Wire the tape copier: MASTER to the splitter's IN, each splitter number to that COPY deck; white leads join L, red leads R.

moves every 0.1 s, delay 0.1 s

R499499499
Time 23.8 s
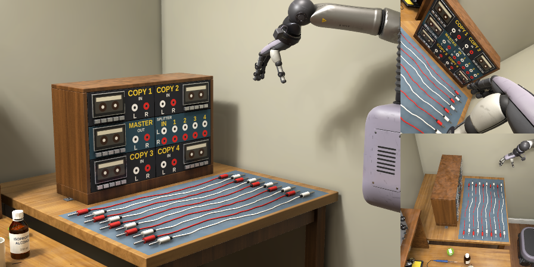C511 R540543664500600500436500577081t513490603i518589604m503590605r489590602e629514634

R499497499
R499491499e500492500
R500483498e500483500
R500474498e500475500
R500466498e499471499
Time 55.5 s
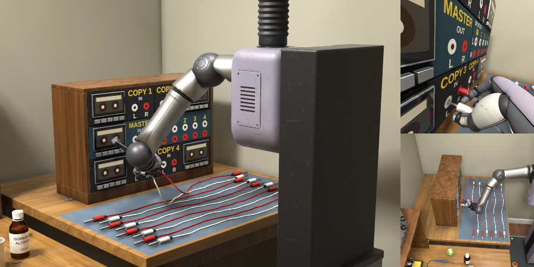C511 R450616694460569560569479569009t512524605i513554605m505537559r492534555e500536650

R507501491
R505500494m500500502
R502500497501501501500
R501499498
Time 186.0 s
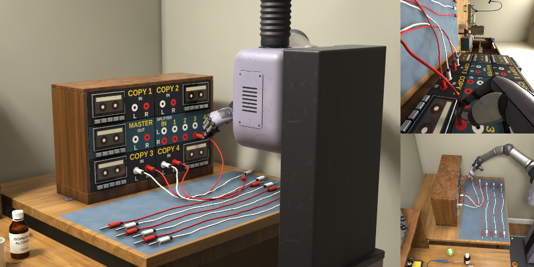C511 R497596733443572538429479433000t515531605i514545606m506537553r492534548e556523680

R488500511
Rm500501500r500501500
hold
hold
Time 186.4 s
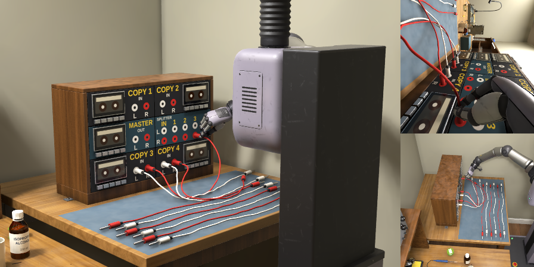C511 R495596735442572538429479432000t515531605i514545606m506538553r492535547e554525680

R497500502i503480491
R499500499t499515494i502487494m500499502r500500501
R500500498t498501498i500502498m500498506r500499504
R501499497t497491499i498512499m500500506r500500506
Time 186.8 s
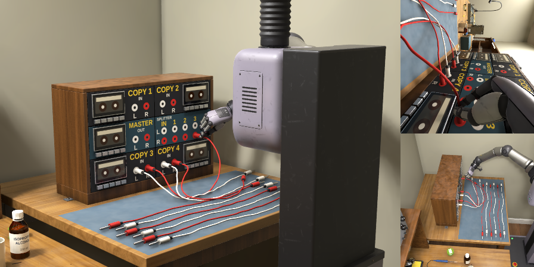C511 R495596735442572538429479432000t515531605i514545606m506538553r492536547e555524680

R507492494t498490500i499513500m500500505r500498507
R514485490500502500500t498490500i499511500m500500502r500499504
R525484489500510498500t499496500i499504500m500500502r500499502
R531488492500519497500t500499500
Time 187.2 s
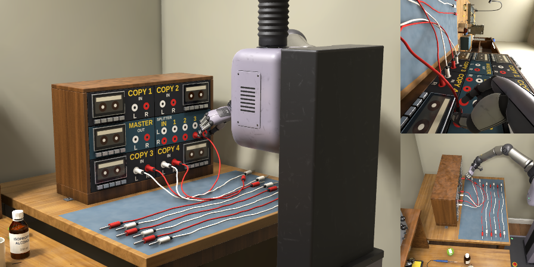C511 R496595734442572539429479433013t513522604i513557605m506537560r492534555e557521679

R531500498500528496500m500500502e542477489
R528511505500534495500i500499500e542489490
R525519510500537494500
R523522512500537494500
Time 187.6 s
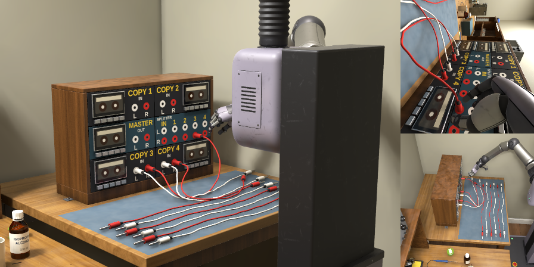C511 R506593733456573552413482453015t512520604i512558605m506537562r492534555e569513676

R519519509500531494500
R515514507500524495500e541533494
R510510503499517496500e528527496
R508508502499513497500e506507499
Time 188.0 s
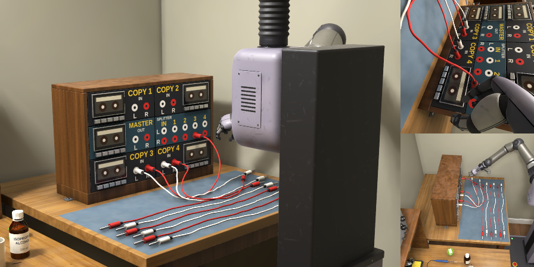C511 R514600738482575564402487487014t512520604i512558605m506537562r492534555e583519674

R507509502499512497500e483488504
R509510505500516497500e462473507
R514514510501524496500
R520518514501532494500
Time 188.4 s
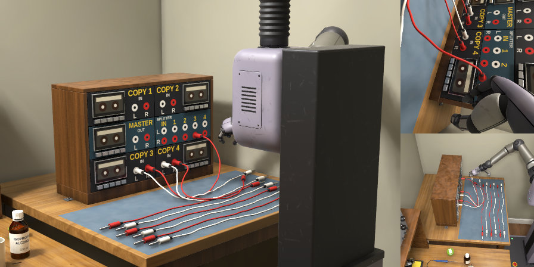C511 R517603738494576565401490502014t512520604i512558605m506537562r492534555e581519675

R524521517502537493500
R525525519502538493500
R525532520502536494500
R521537518501530495500
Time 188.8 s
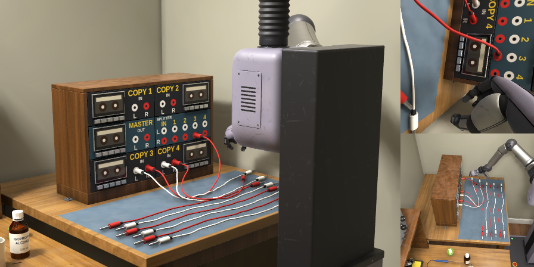C511 R524610743522575562407496537014t513520604i512558605m506537562r492534555e558512677

R515537514501520497500
R509530509
R505518504
R502508501
